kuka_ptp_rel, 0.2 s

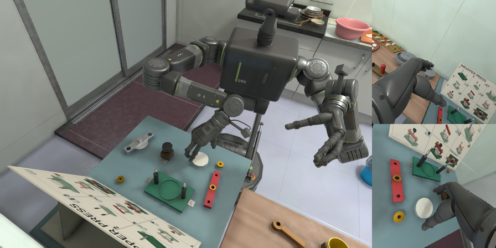R joints 104 25 -95 114 65 -111 123, 472 -109 844, -6 -7 -100, 76 -65 0, 95, tips 15 -11 123, 24 99 126, 6 100 125, -10 40 66, -21 39 60. L joints 63 35 -16 131 37 -89 102, 533 159 1094, 55 -73 -40, -82 -57 -9, 96, tips 15 12 123, 21 -106 124, 4 -106 125, -13 -107 122, -28 -104 102. Torso joints 177. Camera 998 -26 1515, -68 -20 -71, -34 94 6

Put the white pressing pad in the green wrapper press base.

R: PTP_REL {A1 1.07, A2 -0.44, A3 -4.89, A4 0.02, A5 -0.09, A6 3.90, A7 2.34}
R: GRIP(88.1)
R: SET_thumb({thumb_x 0.0, thumb_y 3.3, thumb_z 0.4})
R: SET_middle({middle_x -0.1, middle_y -5.3, middle_z -0.3})
L: PTP_REL {A1 -0.10, A2 0.01, A3 0.00, A4 0.01, A5 -0.03, A6 0.06, A7 -0.01}
